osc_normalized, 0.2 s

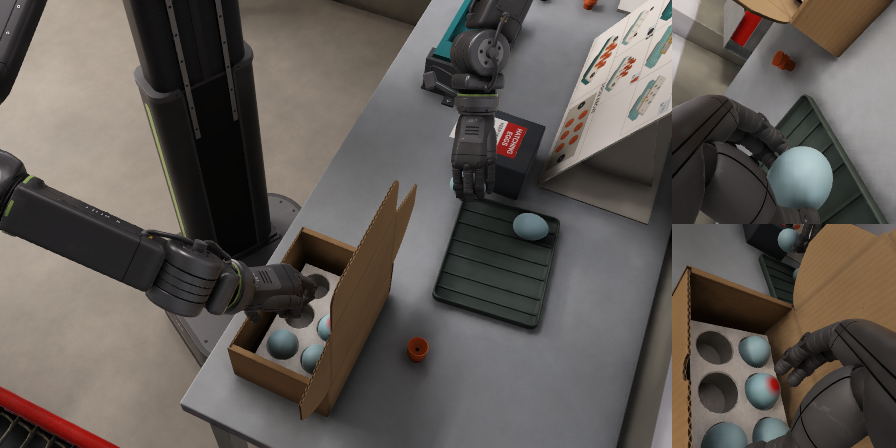R 495 -185 131, 2 6 -100, 16 99 7, 54, tips 13 6 105, 20 72 105, 5 72 106, -8 34 53, -18 33 49. L 467 184 101, 20 11 -97, -63 78 -4, 38, tips 13 -14 104, 18 -65 105, 3 -64 105, -10 -58 102, -23 -60 91. Base. Camera 922 -400 989, -47 34 -82, 58 81 0

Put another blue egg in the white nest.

[-0.118, 0.068, 0.084, 0.208, -0.092, -0.034, -0.34, 0.000, 0.000, 0.000, 0.000, 0.000, 0.000, 0.000, 0.000, 0.000, 0.000, -0.001, 0.006, 0.004, 0.001, 0.006, -0.175, -0.236, 0.067, -0.157, 0.090, 0.107, 0.43, 0.000, 0.000, 0.000, 0.000, 0.000, 0.000, 0.000, 0.000, 0.000, 0.000, 0.000, 0.000, 0.000, 0.000, 0.000, 0.000, 0.000, 0.000]
